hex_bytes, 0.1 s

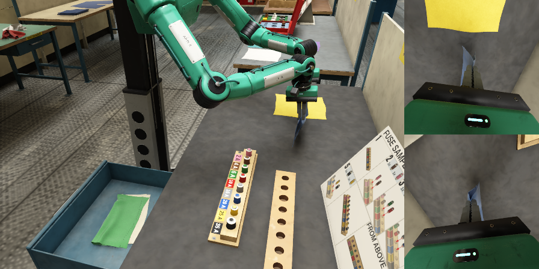R 374 598 1050, 13 99 -5, -93 14 35, 2. L 441 600 1236, 14 99 -5, 92 -15 -36, 2. Base. Camera 1555, -1 54 84, 100 3 0

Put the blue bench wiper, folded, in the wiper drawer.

80384F7CC82C7F6801FBF7F77BB7BF7D7805801FFF800800800
